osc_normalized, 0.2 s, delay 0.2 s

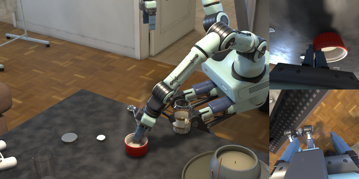R 295 -190 311, 0 0 -100, 0 -100 0, 94. L 517 361 54, 43 -17 -89, 37 93 0, 10. Camera 832 1562 931, -22 -85 -47, -96 26 -2

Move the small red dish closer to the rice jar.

[0.000, 0.000, 0.000, 0.000, 0.000, 0.000, -1.00, -0.071, -0.025, -0.043, 0.001, -0.004, -0.072, 0.83]
